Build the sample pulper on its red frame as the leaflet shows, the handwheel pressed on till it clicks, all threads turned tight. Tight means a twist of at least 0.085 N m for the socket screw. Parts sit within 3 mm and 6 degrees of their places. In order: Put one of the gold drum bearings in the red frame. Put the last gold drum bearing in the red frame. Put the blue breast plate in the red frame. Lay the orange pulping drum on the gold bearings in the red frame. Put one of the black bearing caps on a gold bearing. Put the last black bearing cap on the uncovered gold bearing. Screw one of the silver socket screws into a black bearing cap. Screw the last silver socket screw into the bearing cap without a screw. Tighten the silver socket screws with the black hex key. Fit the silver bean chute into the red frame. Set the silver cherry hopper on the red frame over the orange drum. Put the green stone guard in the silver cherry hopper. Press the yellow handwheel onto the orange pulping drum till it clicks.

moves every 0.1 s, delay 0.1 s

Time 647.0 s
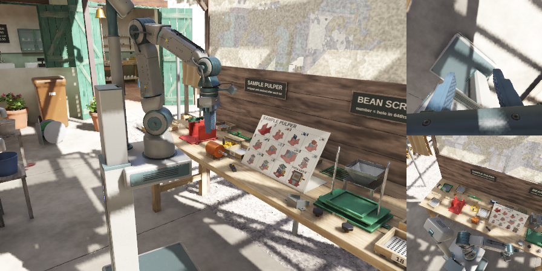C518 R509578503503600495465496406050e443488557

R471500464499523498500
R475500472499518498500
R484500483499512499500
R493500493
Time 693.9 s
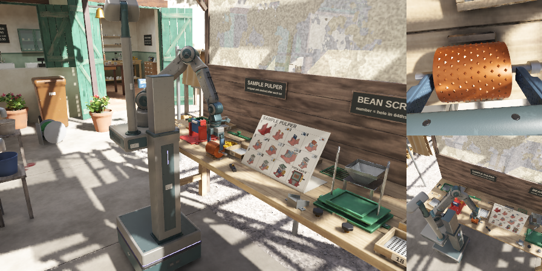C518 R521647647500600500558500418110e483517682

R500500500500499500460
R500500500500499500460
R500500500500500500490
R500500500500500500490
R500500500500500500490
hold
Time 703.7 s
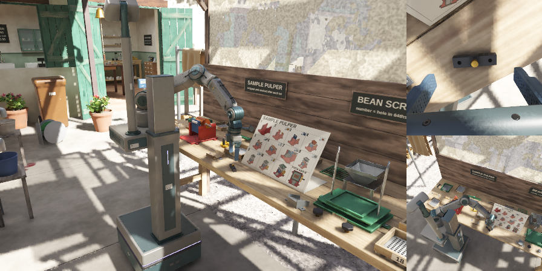C518 R544644603499600501516501401105e498542664

hold
hold
R500505500
R499512500500500499500
R499520500
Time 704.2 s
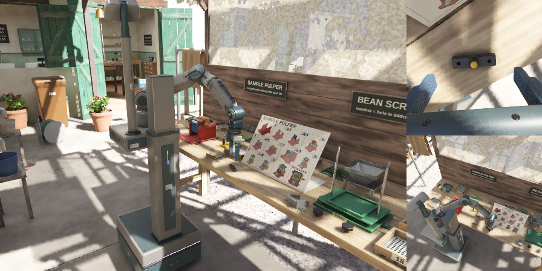C518 R544645603499600500516501401105e498543663

R499524501499500499500
R500526501
R500525501
R500521500
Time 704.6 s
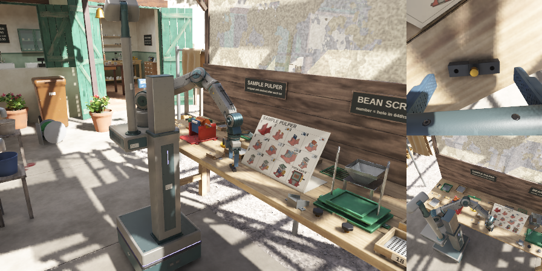C518 R544654603500600500516500401105e499547662

R500517500
R500510500
hold
hold
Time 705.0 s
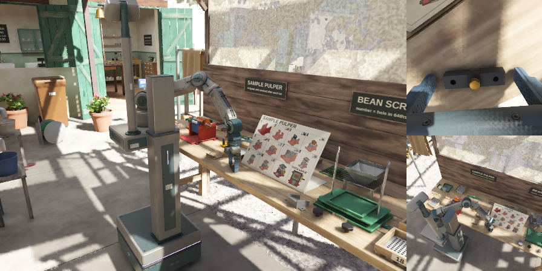C518 R544661603500600500516500401105e501551661

R500500500500501500460
R500500500500501500460
R500500500500500500460
R500500500500500500490
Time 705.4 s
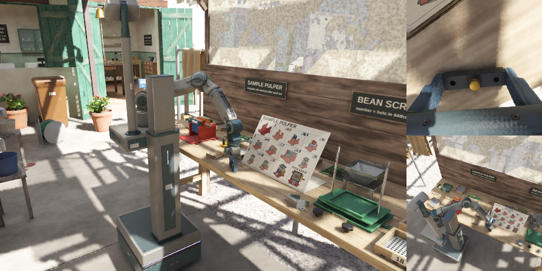C518 R544661603500600500515500401080e501551661

R500500500500500500490
R500500500500500500490
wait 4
R500493500
R500485500
R499471503500498500500
R497462508500496500500
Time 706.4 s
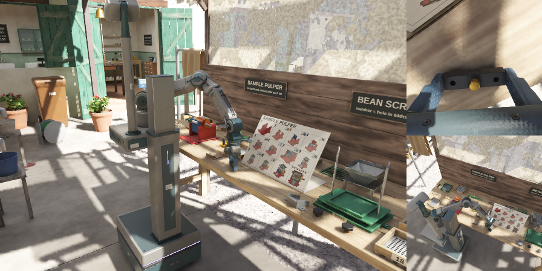C518 R544658603500600500515500401080e500550661

R495457518500491500500
R491461530500486500500e487462526
R488469544500479500500
R485477555500474500500
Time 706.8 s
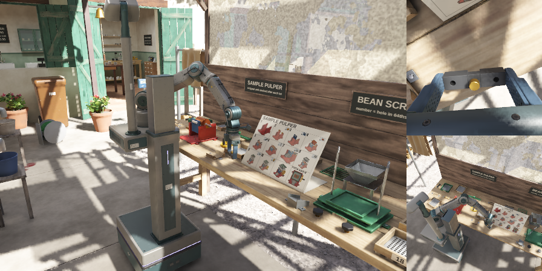C518 R541641612501600500530499405080e494532671

R483484562500471501500
R482487564500470501500
R482489566500469500500
R482489566500469500500
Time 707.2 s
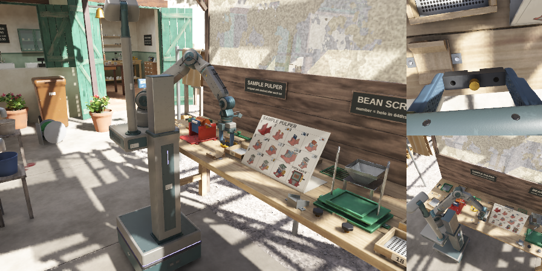C518 R535635634501600500562499422080e486520682

R482489566500469501500
R482489565500469501500
R482489565500469500500
R482489565500469500500
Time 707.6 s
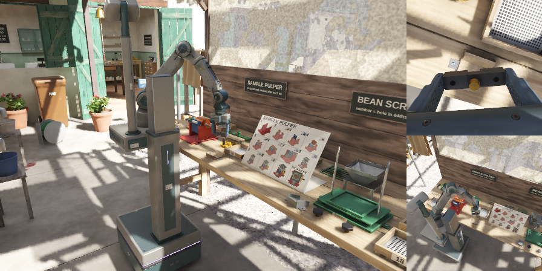C518 R528631661500600500590500457080e475509692

R482489566500469500500
R482489566500469500500
R482489565500469500500
R482489565500469501500
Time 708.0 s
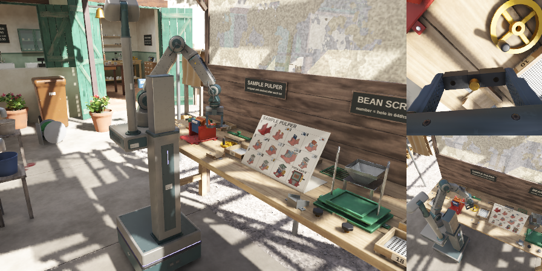C518 R520626688501600500600499501080e463501700

R482490564500470501500
R483492561500472500500
R486498550500477500500
R490504536500482500500
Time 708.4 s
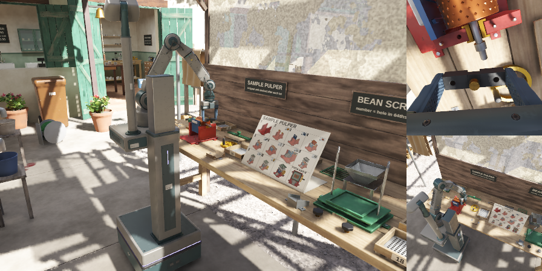C518 R513622715501600499590500543080e454498707

R494512521501490500500
R497515509501496500500
R499514502
R501510500
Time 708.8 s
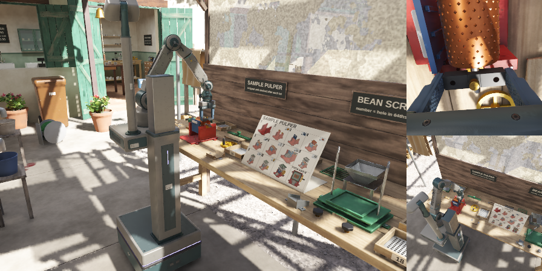C518 R509627725501600500582500558080e455500711

R501506500
hold
hold
R500500499
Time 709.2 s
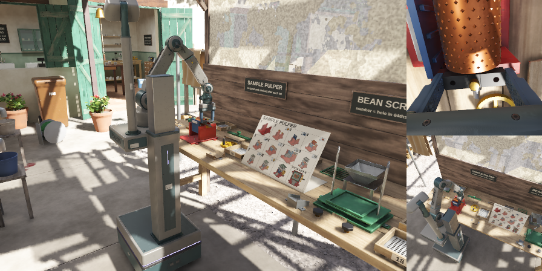C518 R510629725501600500582499558080e457501712

hold
R501502499
R501503499500500501500
R501504500
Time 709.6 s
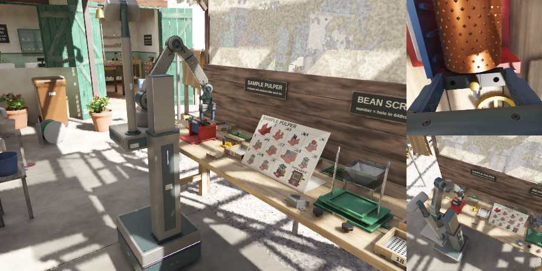C518 R510630725501600500582500558080e458501712

R500505500
R500506500
R500506499
R500506499
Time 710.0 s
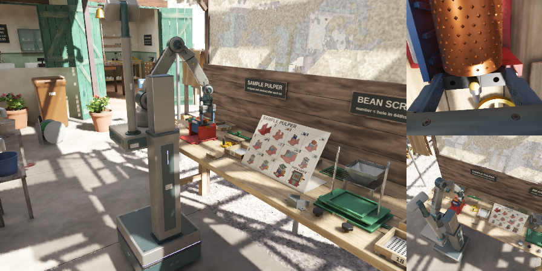C518 R510632725500600500582500558080e460502712

R499505500
R500503500
hold
hold
R500503500500500500510
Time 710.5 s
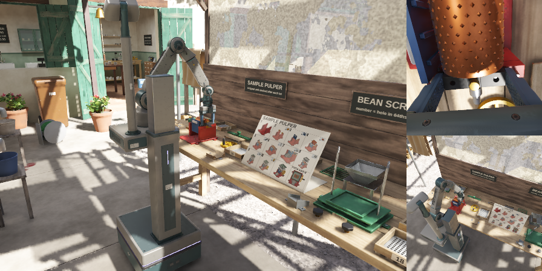C518 R510634725500600500582500558080e461503712

R500503500500500500505
R500502500
hold
hold
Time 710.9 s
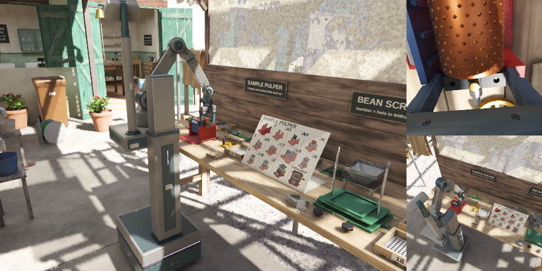C518 R510634725499600500582500558085e461503713

hold
R500497500
R499491500
R499483501
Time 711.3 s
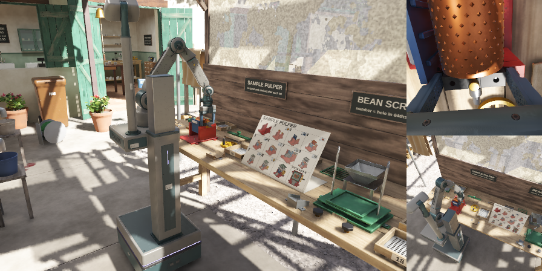C518 R510633725500600500582500558085e460503712

R499476502
R498473508
R495473517
R491476531501501501500
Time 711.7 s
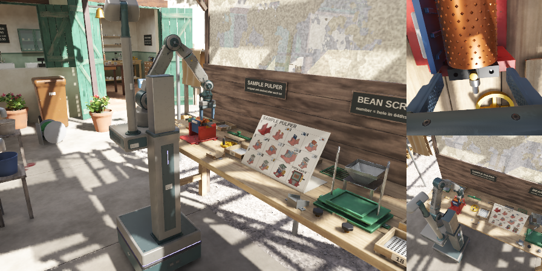C518 R509624727500600500582500558085e455499710

R488481545502502501500
R485488554502502501500
R484495560502501501500
R483501560502501502520
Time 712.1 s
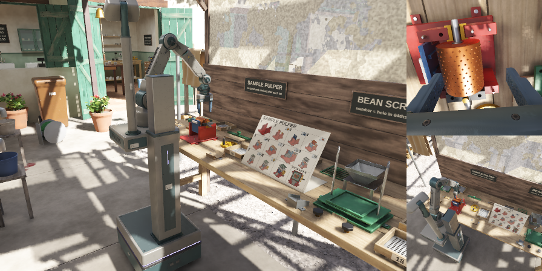C518 R504617746499600502583500556085e449497714

R484507558503502502500e499511528
R484511557e500513529
R484513556503501501500e502515529
R485514555503501501500
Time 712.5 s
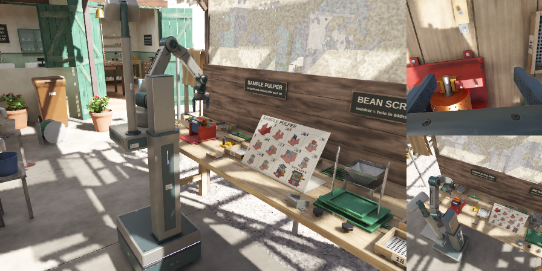C518 R497620770497600505584500554105e448502725

R485514555503502501500
R485514555502502501500
R485514555502502501500
R485514554503501501500
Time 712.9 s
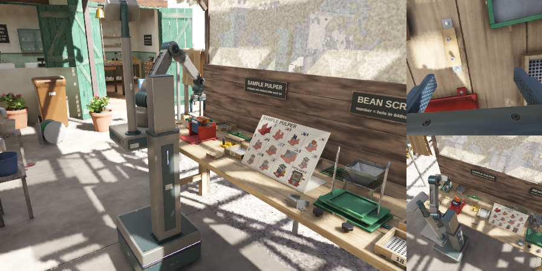C518 R491626793495600508585500552105e448509737

R485514554503501502500
R485514554503502502500
R485514555
R484514555502502501500
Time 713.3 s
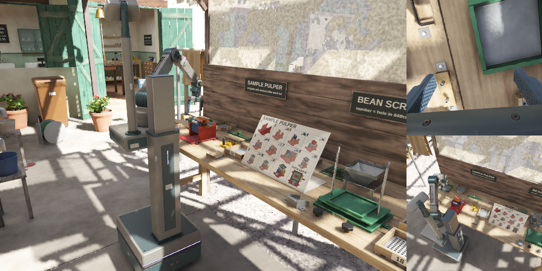C518 R485632815493599512587500550105e448519749

R484513555503502501500
R485513554503501501500
R485514554503501501500
R485514554502501501500
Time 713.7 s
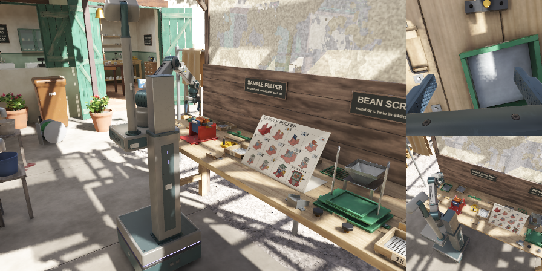C518 R479637838492599514587500549105e447533762

R486513552502502501500
R488511545502502501500
R491509535502501501500
R495505522502500501500
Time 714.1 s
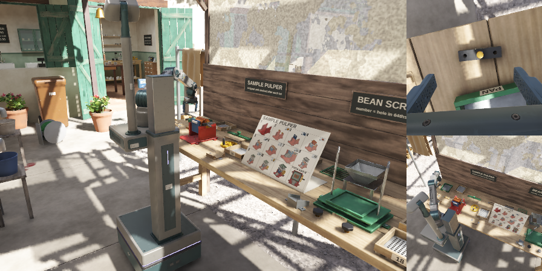C518 R473643858491598517589500546105e445552772

R498502510
hold
hold
hold
hold
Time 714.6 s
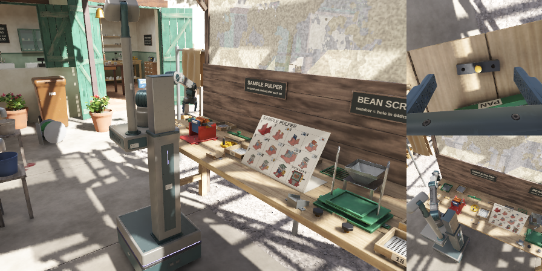C518 R472644862490598518588500547105e445560774

hold
R501499499
hold
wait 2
R501508501
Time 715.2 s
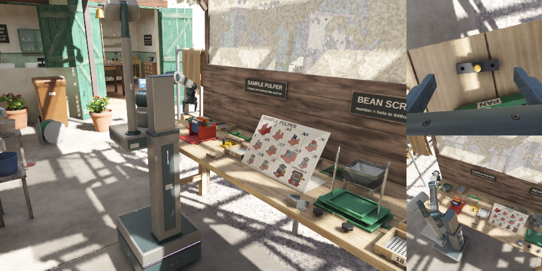C518 R472643862490598518589500547105e445560774

R502516501500499500500
R502524502
R502526502501499500500
R501527501501499500500
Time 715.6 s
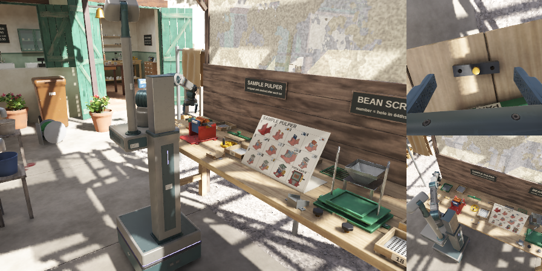C518 R473649863490598518588500547105e446564775

R501524500
R500520500
R499515500
hold
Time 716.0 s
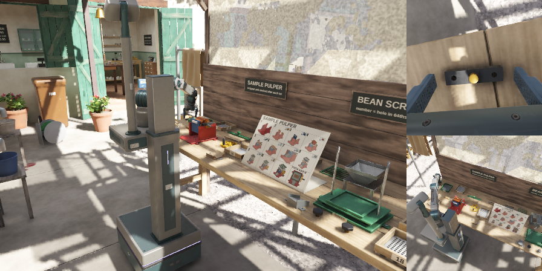C518 R473659863490598518588500548105e447571776

R500503500
R500500500
R500500500500500500460
R500499500500500500460
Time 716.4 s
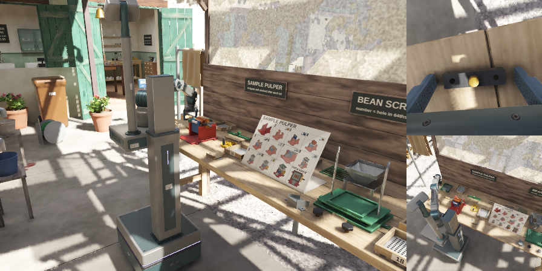C518 R473661863490598519588500548105e447573776

R500500500500500500460
R500500500500500500460
R500500500500500500490
R500500500500500499490
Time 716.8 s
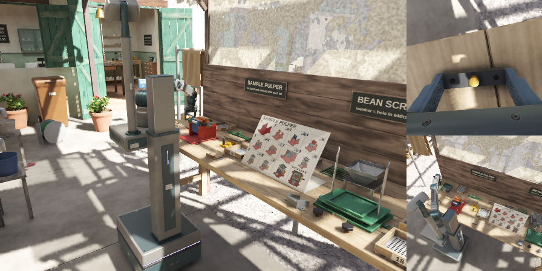C518 R473661863490598519588500548080e447573776

R500500500500500500490
hold
R500500500500500500500
hold
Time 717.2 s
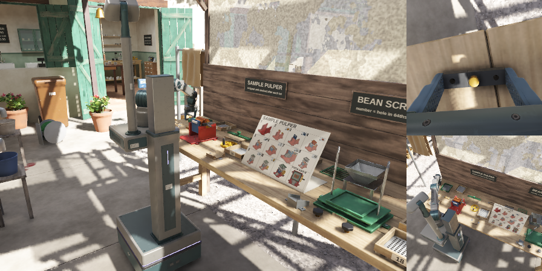C518 R473661863490598519588500548080e447573776

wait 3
R500493500
R500484499
R500469497500502500500
R501459491499506500500
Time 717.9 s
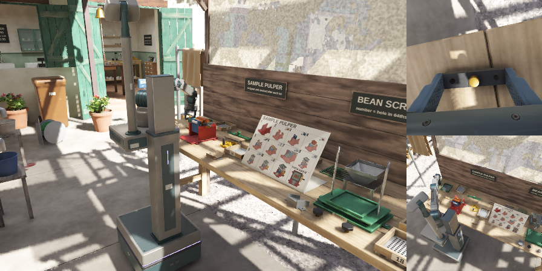C518 R473659863490598518588500548080e447571776

R503454480497515501500
R506457466494525503500
R508466454493534504500e485443483
R509477445492541503500
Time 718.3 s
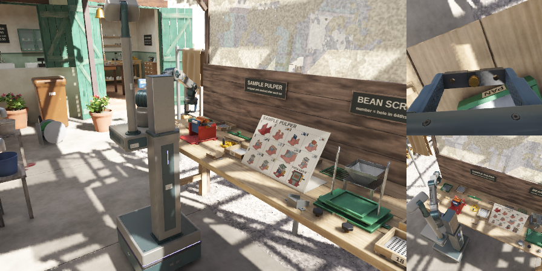C518 R474641855492598517596503529080e444550771

R509485442491544502500
R510488441491545502500
R511490441492545501500
R510490441493545500500
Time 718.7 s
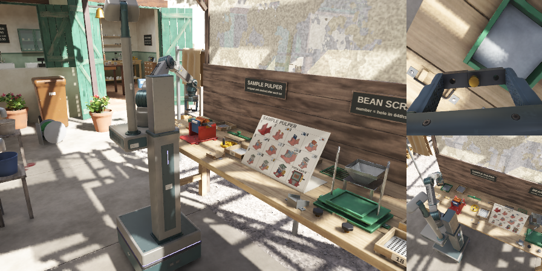C518 R478634832496599509595506469080e437531764

R509490440494545499500
R510490441494545498500
R510490441495545498500
R510490442495545497500
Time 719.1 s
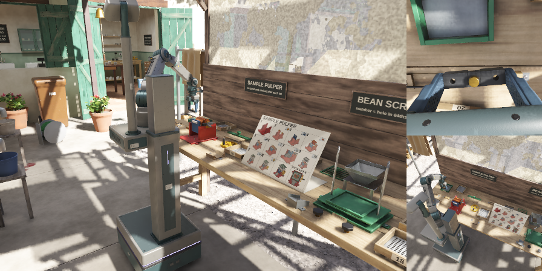C518 R482630807501600502557501418080e429520757

R510490441496545496500
R510490441496545495500
R510489441497545494500
R511489442497545493500e481494496
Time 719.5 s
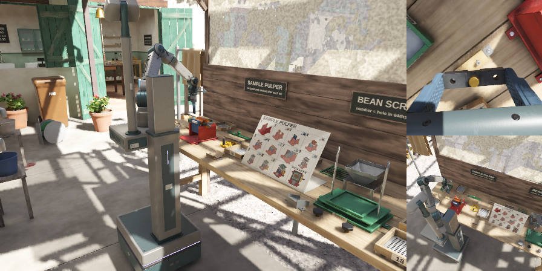C518 R486626783505600495496495400080e423513752

R511491442497544492500
R510493445498542492500
R508499453499535492500
R506505464499527494500
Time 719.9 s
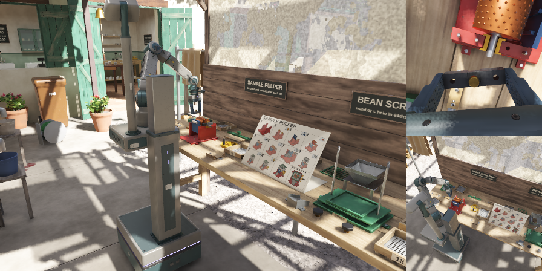C518 R491622760510599487437496422080e416511750

R504513479499516496500
R503516490499508498500
R501515496
R500511500
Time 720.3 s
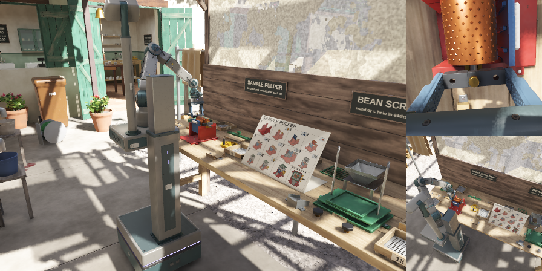C518 R492626749512598483418500442080e417514753

R500507501
R500507501
hold
hold
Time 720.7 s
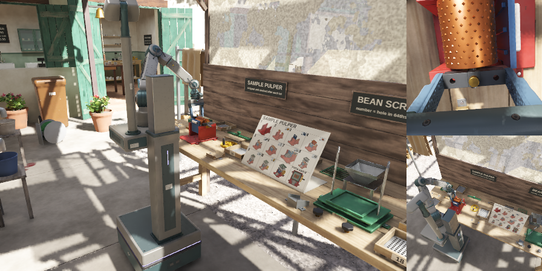C518 R492627749511598481418498443080e417516755

R500507502504499498500
R500507503
R500509503504499497500
R500510504504499497500
